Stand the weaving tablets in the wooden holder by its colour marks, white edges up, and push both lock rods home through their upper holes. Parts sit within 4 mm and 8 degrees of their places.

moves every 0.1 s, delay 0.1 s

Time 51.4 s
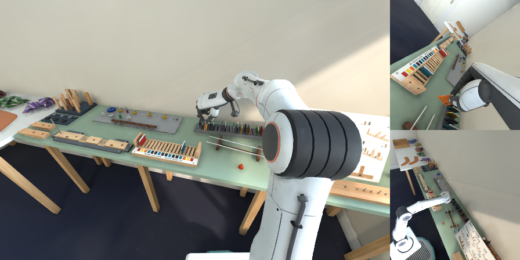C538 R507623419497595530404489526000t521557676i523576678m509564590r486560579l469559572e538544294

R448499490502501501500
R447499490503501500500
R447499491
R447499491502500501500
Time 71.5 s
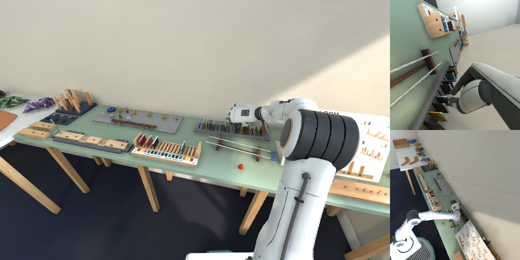C538 R557642439502577564403486519000t521552677i523581678m509562606r486557594l470556584e555553307

hold
hold
hold
hold
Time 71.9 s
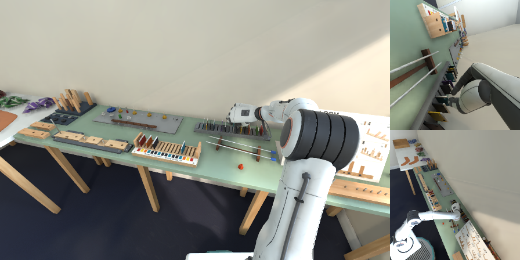C538 R557642439502577564403486519000t521552677i523581678m509562606r486557594l470556584e555553307

R500501499
R500505498
R500508498
R500510499
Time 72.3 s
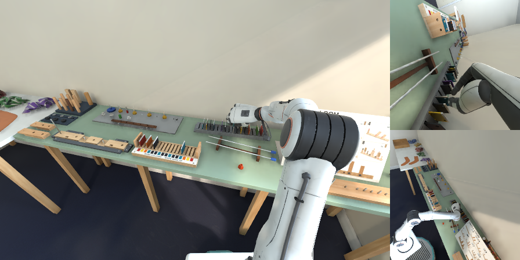C538 R557643439502577564403486519000t521552677i523581678m509562606r486557594l470556584e555554307

R500510499
R500508499
R500504499
Rt500498500
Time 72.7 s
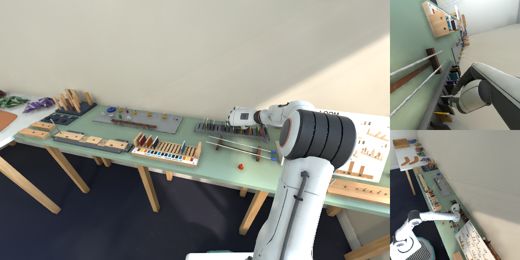C538 R557647439502577564403486519000t521553677i523581678m509562606r486557594l470556584e556554308

hold
Rt500497500
Rt500496501
hold
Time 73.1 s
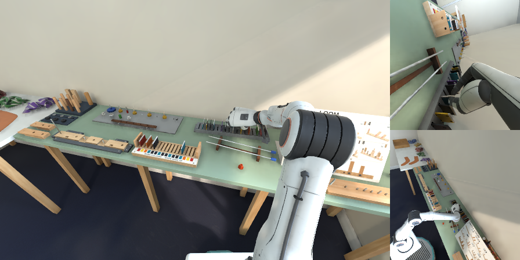C538 R557647439502577564403487519000t521554676i523581678m509562606r486557594l470556584e556554308

Rt500502501i501495500
Rt500503500
Rt500504500i501495500
Rt500505500i500495500
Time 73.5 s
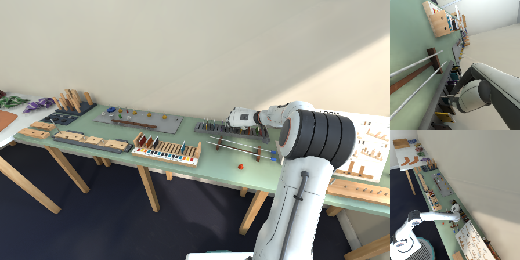C538 R557647439502577564403487519000t521555677i523578678m509562606r486557594l470556584e556554308

R501496502t500502499i500497499m500500499r500500499
R502490509t501505498i501493497m500500497r500501497l500500498
R503487515t501509497i502490496m500499495r500500496l501500496
R503486519t501509497m500500495r500500496
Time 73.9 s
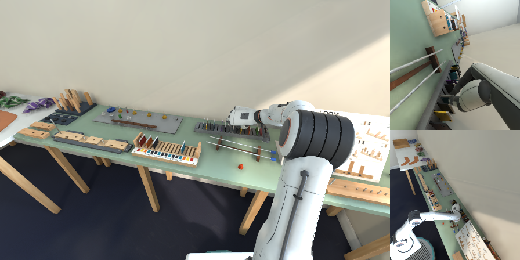C538 R558645442502577564403486519000t522556676i523576678m509562604r486557592l470556583e556556310

R504488521t501509497m500500495r500500496l501501496
R504491522m500500495r500500496l501501496
R505495522m500500496r500501496
R505499523m500500496r500501496l500501497
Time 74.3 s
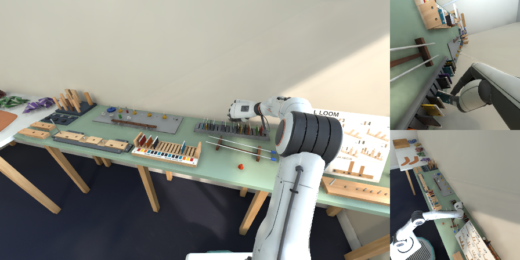C538 R560641451501577564403487518000t522557676i524576678m509561597r486557587l470557578e558561317

R505499522m500500496r500501496l500501497
R504495519m500500496r499501496l500501497
R502486512m500501496r499501496l500501497
R500473503
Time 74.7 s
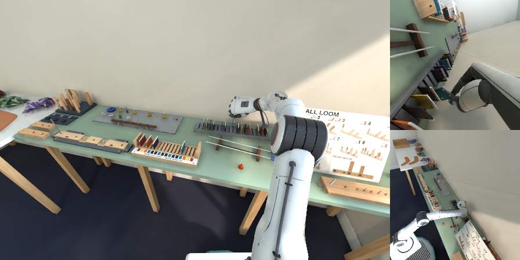C538 R562640460501577564403487519000t522557676i524576678m509562592r486558582l470558574e560567323

R497463495m500502498r500502498l500501498
R494461491
R486469488499500500500
R474482485498500501500m500500499r499502499
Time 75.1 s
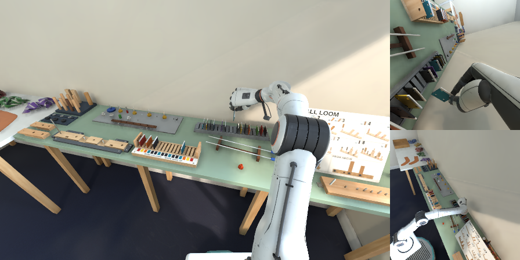C538 R560625459502577564403487519000t521557676i524576678m509564590r486560580l469559572e557562318

R461491482497501501500
R454497480496501501500
R451498478496500501500
R450499477496500501500
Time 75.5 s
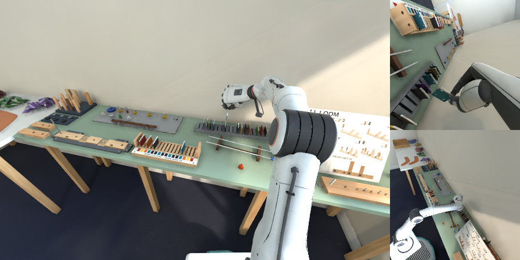C538 R543622451501580560403486520000t521557676i524576678m509564589r485561579l469559572e549554309

R450499477496500501500
R449499477495501501500
R450498478495501501500
R451498478496500501500
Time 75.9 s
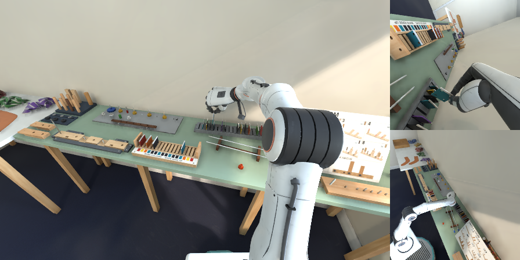C538 R521622441502584555404487523000t521557676i524576678m509564589r485561579l469559572e541548301

R451499478496500501500
R451499477496500502500
R451498478496500502500
R451498478496500501500
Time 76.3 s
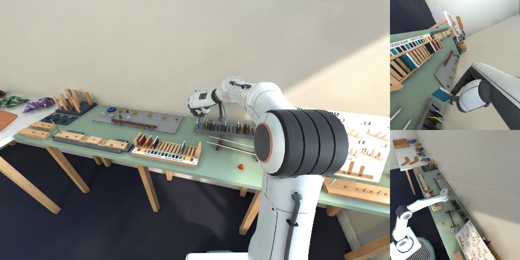C538 R499623432501587549404487524000t521557676i524576678m509564589r485561579l469559572e535545294

R451499478496500501500
R450499477496500502500
R451498477496500502500
R452498478496500501500
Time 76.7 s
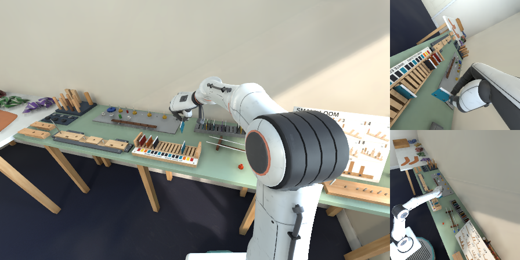C538 R477623422500590544404487526000t521557676i524576678m509564589r485561579l469559572e531544290

R455500479496500501500
R461504482497500502500
R473512487498500502500
R486524492498500501500
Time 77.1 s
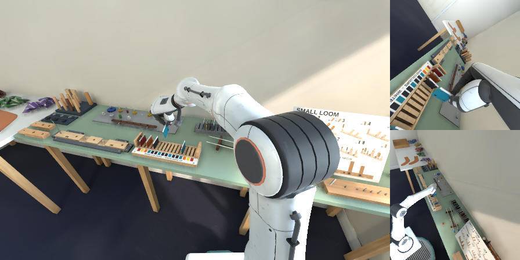C538 R458624414500592539405488528000t521557676i524576678m509564589r485561579l469559572e527544290

R495529497
R500528499
R501519499
R502509499
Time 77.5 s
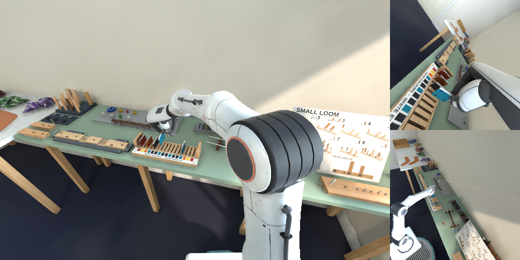C538 R455637413500593537405488528000t521557676i524576678m509564589r485561579l469559572e525545293

hold
hold
hold
hold
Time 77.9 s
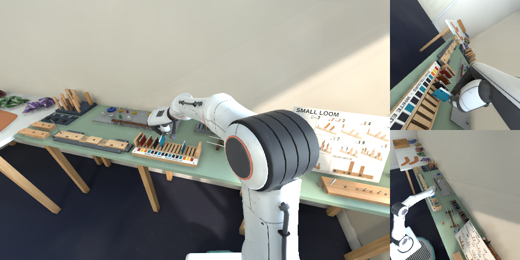C538 R455638413499593538405488528000t521557676i524576678m509564589r485561579l469559572e525545293

hold
hold
hold
R501503497501501501500
R500507496501503502500
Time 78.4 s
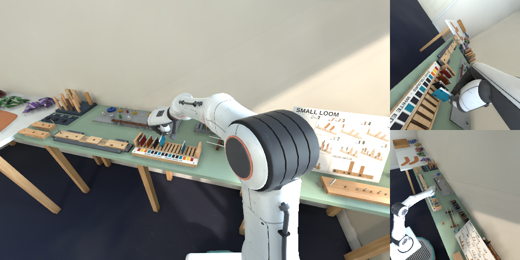C538 R455638412499592538405487528000t521557676i524576678m509564589r485561579l469559572e525545293

R500509496500502502500
R501507497
R501508496
R500508496
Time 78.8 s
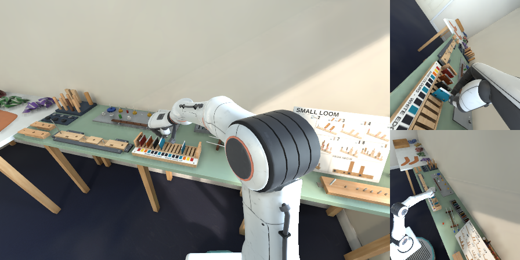C538 R455642411498592538406486530000t521557676i524576678m509564589r485561579l469559572e525545293

R501507499
R502507503
R503507507
R503508508
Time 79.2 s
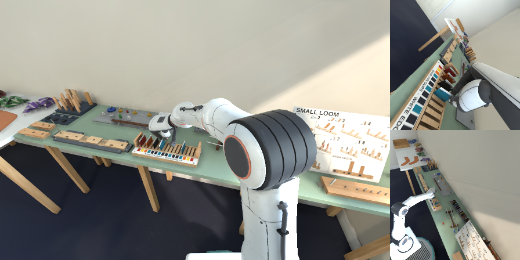C538 R455646412498592538406486530000t521557676i524576678m509564589r485561579l469559572e524546295

hold
R501500501
R501499499
hold
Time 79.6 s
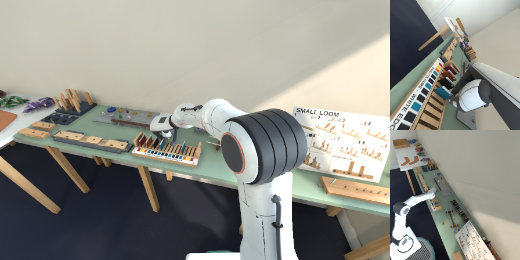C538 R456647414498592538406486530000t521557676i524576678m509564589r485561579l469559572e524547297

Rt502506498i501493497
Rt500502499i500497499
Rt500499500i500501500
Rt500499500i500502500
Rt500498500i500502500
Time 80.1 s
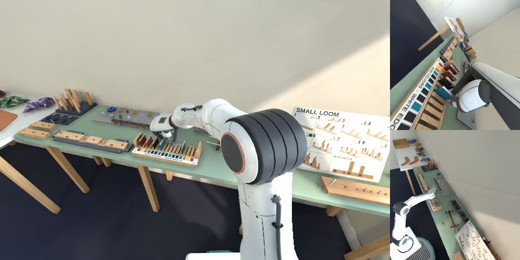C538 R456648414498592538406486530000t521555676i523577678m509564589r485561579l469559572e524547296

Rt500498500i500503500
Rt500497500
Rt500498500i499503500m500500503r500499502l500499502
Rm500496506r501495505l501496504
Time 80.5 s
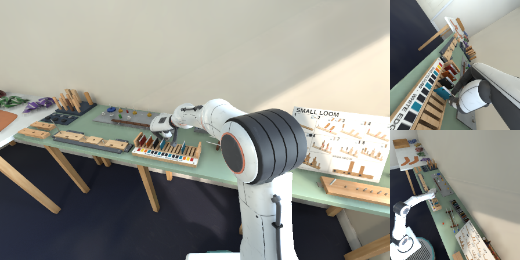C538 R456648414498592538406486530000t521553676i524580678m509564589r485561579l469559572e524547297

Rm500498510r501497508l500497507
Rm500499505r501499505l500499505
Rm500500504r500500504l501500503
R501497499t500499501m499500503r499500503l501501504
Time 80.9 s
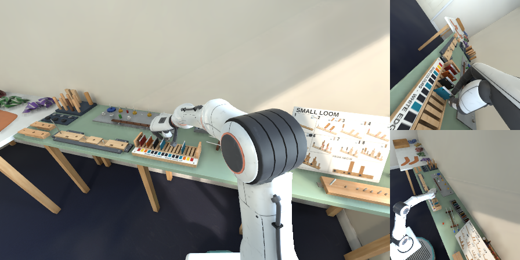C538 R456648414498592538406486530000t521552676i523581678m509561598r487558587l469556579e524547297

R501488499
R502478500m500500503r500500503l500500504
R506473502m500500503r500500503
R513476506m500500503r500500503
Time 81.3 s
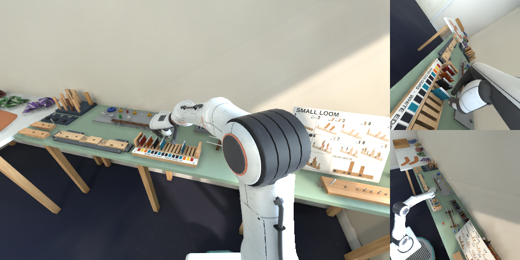C538 R457640415498592538406486530000t521551677i523581678m509561602r486557591l469556583e525546294

R524484514499499500500m500501503r500500503l501499501
R534493522498499500500m500501503
R542498527497499500500m500501502
R545499528497499500500
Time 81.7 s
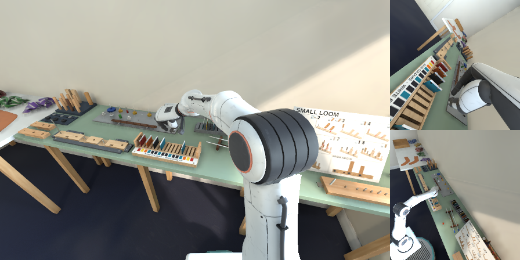C538 R467636422498593536405486529000t521551677i523581678m509562605r486557594l470555584e528547299

R546499529498499500500
R546499529498499500500
R545499529498499500500
R545499529498499500500
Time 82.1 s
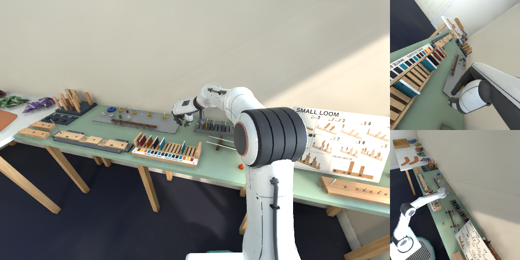C538 R487636434496594533405487527000t521551677i523581678m509562606r486557594l470555584e533553310

R545499529498499500500
R546499528498499500500
R545499528498499500500
R545499529498499500500
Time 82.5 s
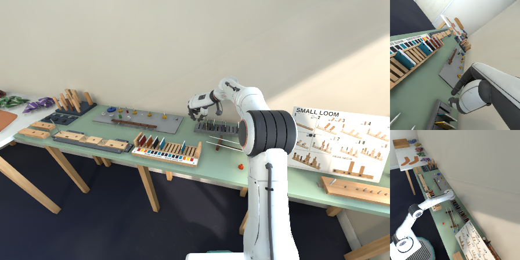C538 R507636447495596529404488526000t521551677i523581678m509562606r486557594l470555584e541564323

R542501527499499500500
R537505524499499500500
R525510516
R512513508
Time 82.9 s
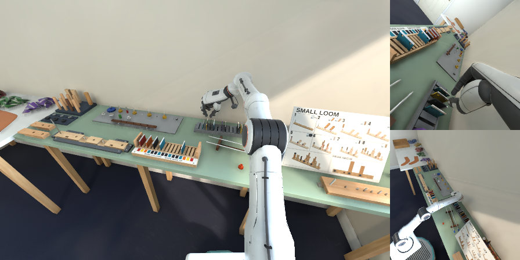C538 R524638458495596526404488524000t521551677i523581678m509562606r486557594l470555584e548580335

R503508502
hold
hold
R500498499500500500500
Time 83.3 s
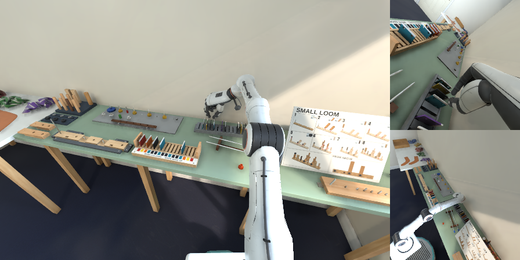C538 R526641459495596527404488524000t521551677i523581678m509562606r486557594l470555584e548581336

R500499499
Rt500503499i500498499
Rt501507498i501495498m500500498r500500498l500501498
R499499499t501502499i500499500m499500500r499500500l501500500
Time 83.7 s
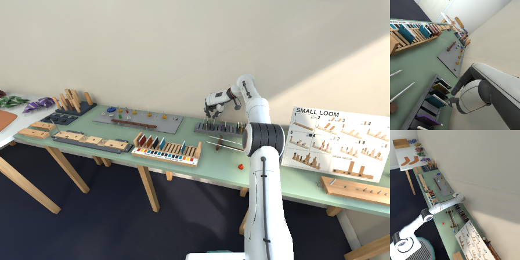C538 R526641459495596526404488524000t521552677i523580678m509562606r486557594l470555584e548581336

R499500499t501505499i501497500m500500498r500500499l500500499
R499500499t501508498i501493498m500500496r500500496l500501497
Rt501512496i502488495l501501496
R499499499t499495501i499503501m500500502r500500502l501500502
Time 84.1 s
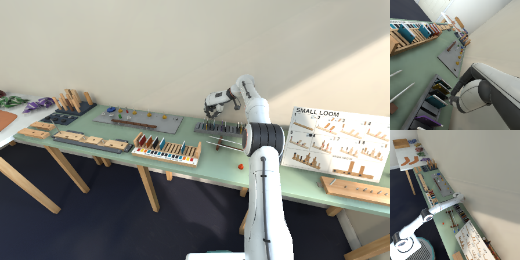C538 R525642459495596526404488524000t522559675i524576677m509562602r486557591l469556582e548581336

Rm500500503r500500503
Rm500500503r500500503l500500503
R500500498t500498501m500500502r500500501l500500501
Rm500500501
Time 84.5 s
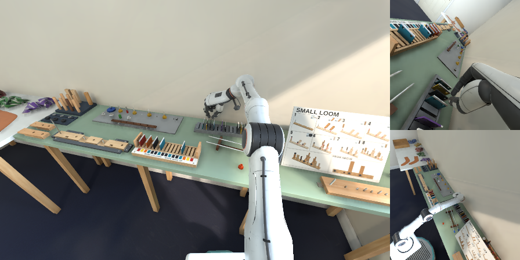C538 R525642459495596526404488524000t521554676i523579678m509562604r486557593l470556584e548581336

R500499499
hold
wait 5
R500501499
R500504499
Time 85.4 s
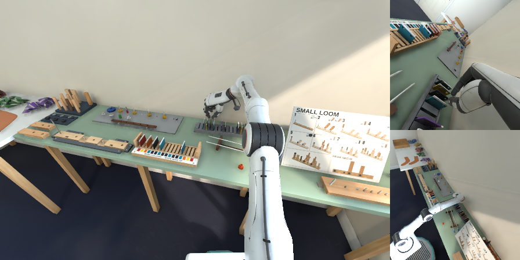C538 R525642459495596526404488524000t521553677i523579678m509562605r486557594l470556585e548581336

R500507499
R500509499
R500509499
R500508499
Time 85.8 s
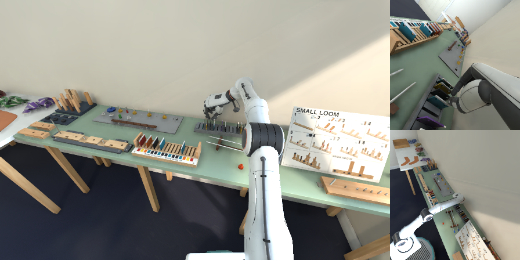C538 R525645459495596526404488524000t521553677i523579678m509562605r486557594l470556585e548581336

R500505499
Ri500502501
hold
Ri499503501
Rt500502500i500499501
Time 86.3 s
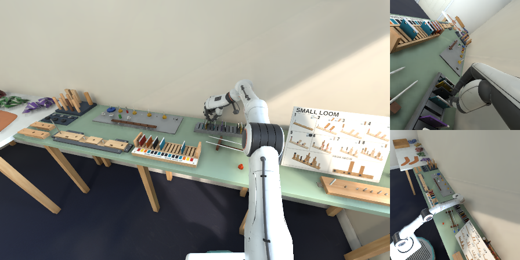C538 R525647459494596527404488524000t521554677i523578678m509562605r486557594l470556585e548581336

Rt500505500i500496500
hold
Rt500501499
Rt501504498i501494498m500500498r500500499l500500499
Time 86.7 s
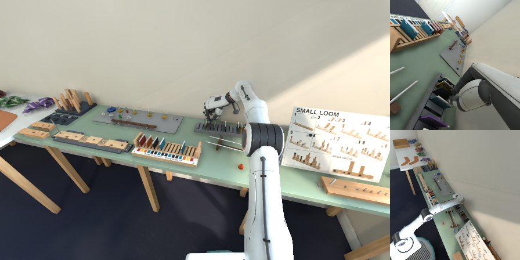C538 R525647459495596526404488524000t521555677i523577679m509562605r486557594l470556585e548581336

Rt501508497i502490497m500499495r500500496l501500496
R500498498t501510497i502490496
R499493492t501510497m500500495r500500496l501501496
R498487486m500500495r500500496l501501496
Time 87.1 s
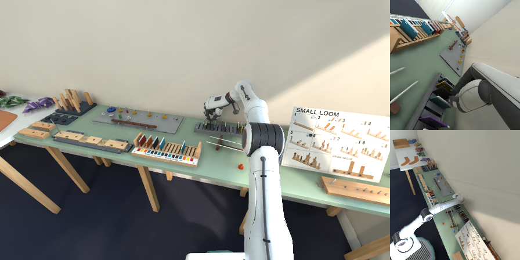C538 R525647458495596526404488524000t521556676i524575678m509561600r486557590l470556581e547579335

R497485482t502510497r500500496
R497488480m500500496r500501496l500501497
R497490478m500500496r500501496l500501497
R496492477
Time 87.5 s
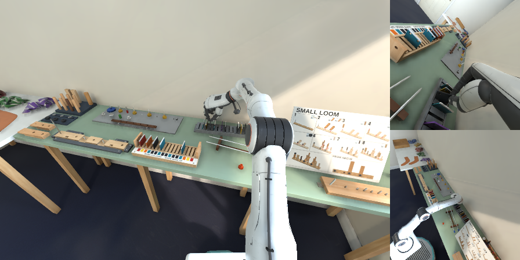C538 R523641450495596527404488524000t521556676i524575678m509562595r486557584l470557576e546569327

R495496476m500500496r499501496l500501497
R495500476
R496503476i501491497m500501497r499502498l500501498
R496504478
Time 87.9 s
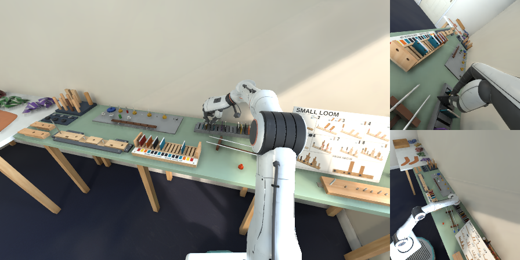C538 R521641440495596527404488524000t521556676i524575678m509562591r486558581l469559573e545560319

R497499480t503510497m500502498r500502499l500501499
R497491483
R498476487r500502499
R498465491
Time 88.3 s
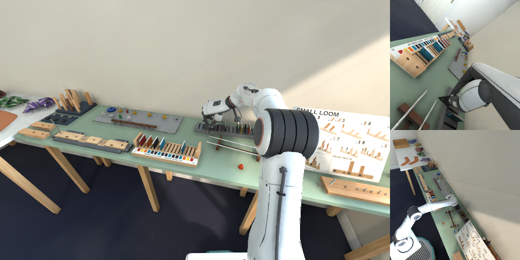C538 R520637433495596527404488524000t521556676i523575678m509564589r486560580l469560572e544555312

R495463491
R490468490500500500500
R479478486501501500500
R469488481502501500500
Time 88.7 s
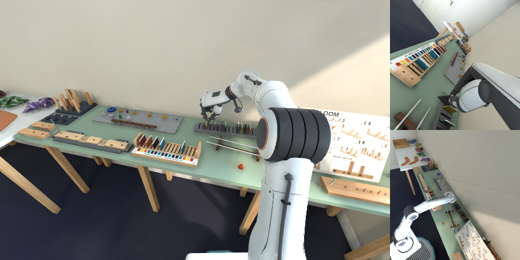C538 R513624427495596528404488525000t521556676i523575678m509564589r486561580l469560572e541550305

R460496477502501499500
R456498475502501499500
R454499474503501500500
R454499474503501500500
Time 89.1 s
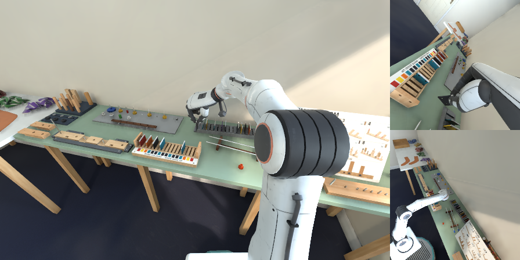C538 R496623419497595531404488526000t521556676i523575678m509564589r486561580l469560572e536544293

R455499474503501500500
R455498475503500500500
R455498474503500500500
R457499475503501500500
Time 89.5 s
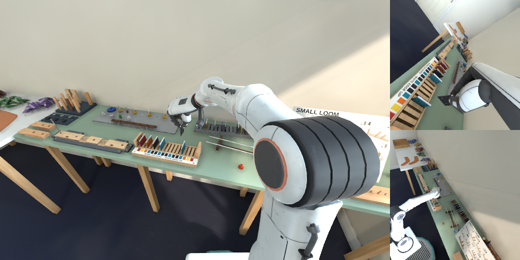C538 R476623408498594535404488527000t521556676i523575678m509564589r486561580l469560572e532541283

R464504479
R473511484502500500500
R485521491
R494527496
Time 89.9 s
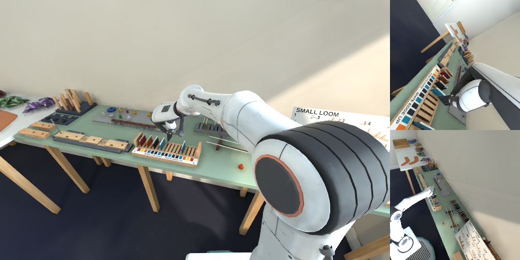C538 R463628402500592538405489528000t521556676i523575678m509564589r486561580l469560572e531540280

R500528499
R501523499500500501500
R501511499
R501503499
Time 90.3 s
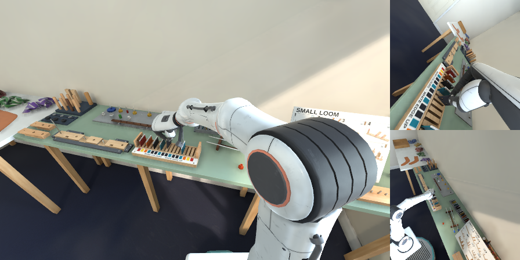C538 R463638401499593538405488528000t521556676i523575678m509564589r486561580l469560572e530541282

hold
hold
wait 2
R501503501500501501500
R501507502501502503500
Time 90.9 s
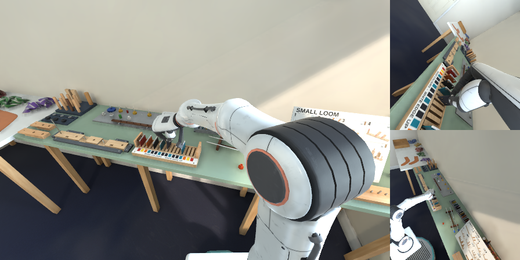C538 R463638402499593538405487528000t521556676i523575678m509564589r486561580l469560572e530541283

R502509502501502502500
R502508501
R501507502
R502507502
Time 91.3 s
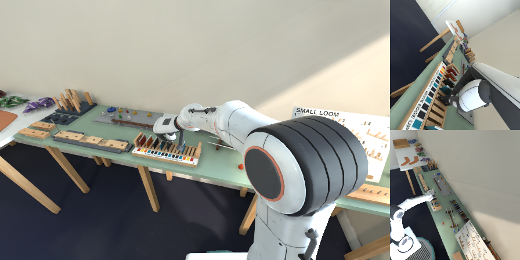C538 R463642403498592539406485530000t521556676i523575678m509564589r486561580l469560572e529542285

R501507499
R500508495
R499507492
R499507491
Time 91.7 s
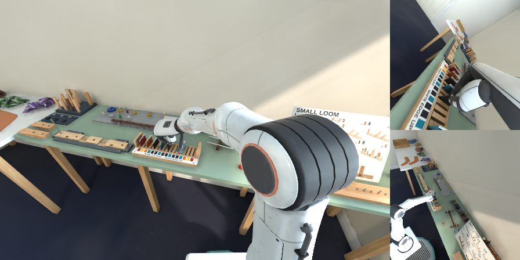C538 R463646402498592539406485530000t521556676i523575678m509564589r486561580l469560572e529542285

hold
R500501498
Rt504510497
hold
Rt503508498i501494498
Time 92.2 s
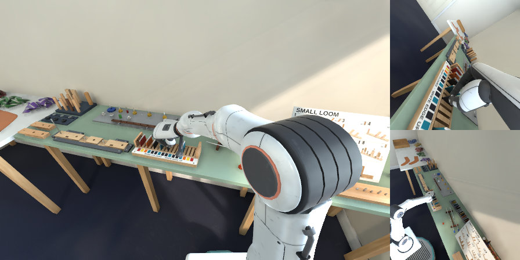C538 R462647401498592539406485530000t521556676i523575678m509564589r486561580l469560572e529542285

Rt501503499i500498499
Rt500499500i500501500
Rt500498500i500501500
R501500499t500498500i500502500
Rt500498500
Rt500497500i499503500
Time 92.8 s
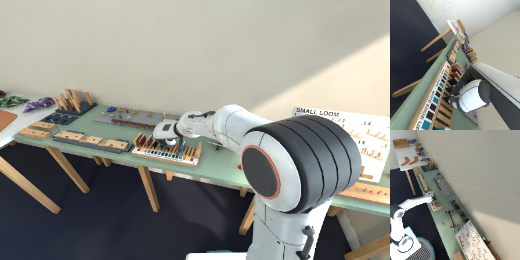C538 R462647400498592539406485530000t521554676i523577678m509564589r486561580l469560572e529542285

Rt500498500i499503500m500499502r500499501l500499501
Ri499503500m500498507r500496504l501497504
Rt501500500m500499505r500497509l502496506
Ri500502500m500499510r500498508l501499506
